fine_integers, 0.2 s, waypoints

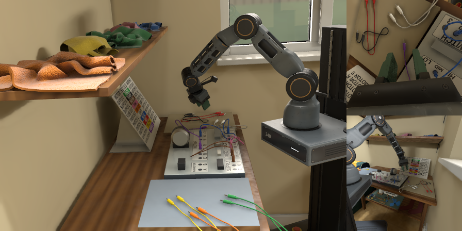R 308 -400 162, -47 -32 -82, -26 94 -22, 34. Base. Camera 1025 1191 676, -32 -90 -31, -93 35 -6
30753,-40011,16207,2611,-25741,3870,3370,0,0,0

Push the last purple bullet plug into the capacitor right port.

30022,-42749,14950,2812,-24157,3074,3370,0,-1,1
